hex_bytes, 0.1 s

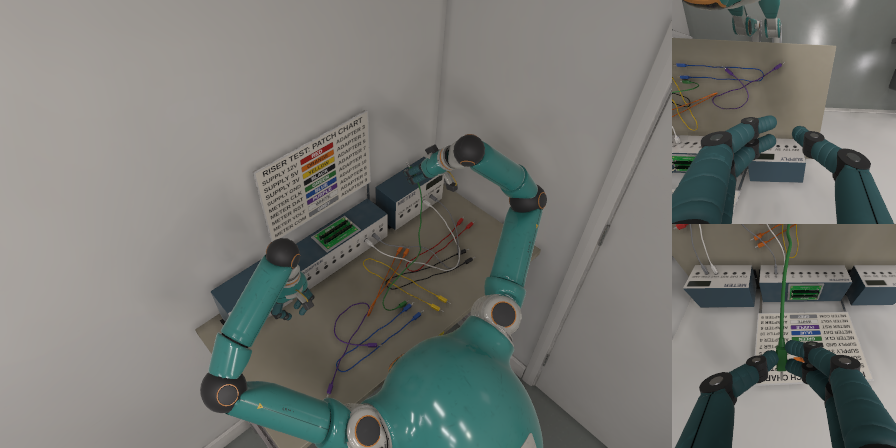R 141 963 1061, -47 72 51, -74 -1 -67, 6, tips 0 -14 144, 12 9 145, -12 8 146. L -187 1083 708, -4 100 4, -79 -1 -62, 16, tips 0 18 146, 12 -16 146, -12 -16 146. Base. Camera 2305, -6 74 68, 100 8 0

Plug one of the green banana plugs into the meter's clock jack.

8777208F08128D782FFFF800800800800800800800800800800800800800800800DED800800800800800800800800800800800800
